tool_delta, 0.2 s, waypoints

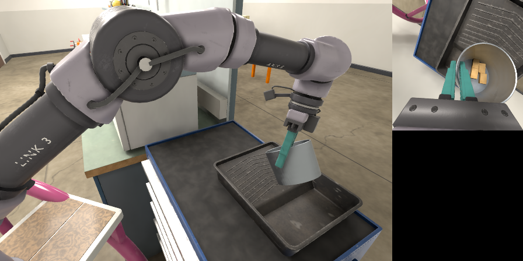R 207 359 415, -23 96 -18, 59 29 76, 8. Camera 540, -1 53 85, 100 3 0

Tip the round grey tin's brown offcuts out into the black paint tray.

R458484506507484505492
